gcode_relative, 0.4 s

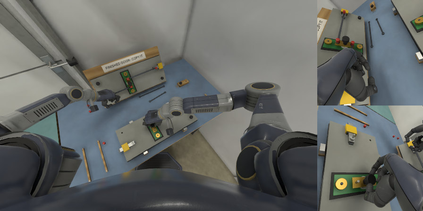R 316 38 75, 0 0 -100, 3 100 0, 10, tips 14 29 107, 18 64 109, 7 45 63, -10 42 56, -22 42 51. L 441 282 108, 0 0 -100, -71 71 0, 8, tips 17 -31 106, 18 -64 108, 6 -43 74, -10 -40 66, -22 -39 59. Base. Head 0 60. Camera 100 3 691, 50 0 -87, 0 -100 0

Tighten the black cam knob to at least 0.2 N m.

T1 G91 G1 X-0.5 Y0.0 Z0.2 A0.4 B-0.1 C-16.4 S0.0
T1 M100 (ring) 0.4 1.7 -0.7
T2 G91 G1 X0.0 Y0.0 Z0.0 A0.0 B0.0 C0.0 S7.5
